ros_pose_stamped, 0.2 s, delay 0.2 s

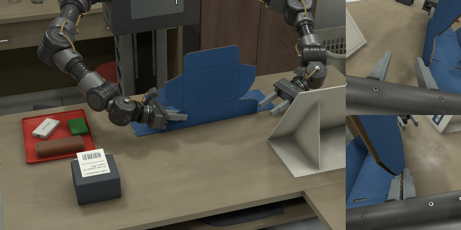R 648 -92 48, 1 95 -31, 100 0 3, 2. L 695 192 45, 19 -93 -31, -98 -20 0, 46. Base. Camera 2052 -633 1045, -79 28 -55, 34 94 0
right_pose: {position: {x: 0.6476, y: -0.0918, z: 0.0480}, orientation: {x: -0.566, y: -0.578, z: -0.425, w: 0.406}}
right_gripper: {position: 0.0024}
left_pose: {position: {x: 0.6948, y: 0.1917, z: 0.0446}, orientation: {x: 0.627, y: -0.509, z: 0.457, w: 0.373}}
left_gripper: {position: 0.0465}
base: {forward: 0.0000, left: 0.0000, turn_left: 0.000}

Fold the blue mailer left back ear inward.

right_pose: {position: {x: 0.6480, y: -0.0922, z: 0.0469}, orientation: {x: -0.565, y: -0.580, z: -0.426, w: 0.404}}
right_gripper: {position: 0.0000}
left_pose: {position: {x: 0.6570, y: 0.1588, z: 0.0451}, orientation: {x: 0.616, y: -0.525, z: 0.448, w: 0.379}}
base: {forward: 0.0001, left: 0.0000, turn_left: 0.000}
